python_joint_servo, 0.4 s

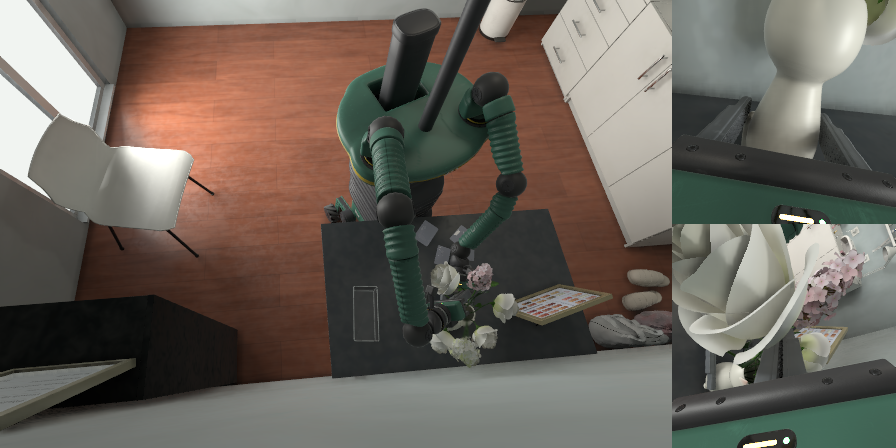R joints 31 66 19 60 35 86 -14, 574 -186 1056, -8 86 -51, 33 50 80, 3. L joints -4 112 38 59 139 54 -24, 637 -160 802, 79 -59 -15, -60 -80 0, 82. Torso joints 734. Base. Camera 557 -654 2105, -32 20 -93, 46 89 3
right.servo_j([0.541, 1.145, 0.329, 1.050, 0.616, 1.501, -0.252])
right.gripper.move(0.003)
left.servo_j([-0.071, 1.951, 0.668, 1.036, 2.432, 0.945, -0.418])
left.gripper.move(0.082)
torso.move(0.734)
base.move(0.000, 0.000, 0.000)

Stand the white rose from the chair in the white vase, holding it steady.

right.servo_j([0.548, 1.248, 0.339, 0.973, 0.609, 1.524, -0.315])
right.gripper.move(0.006)
left.servo_j([-0.072, 1.953, 0.668, 1.031, 2.430, 0.945, -0.415])
left.gripper.move(0.076)
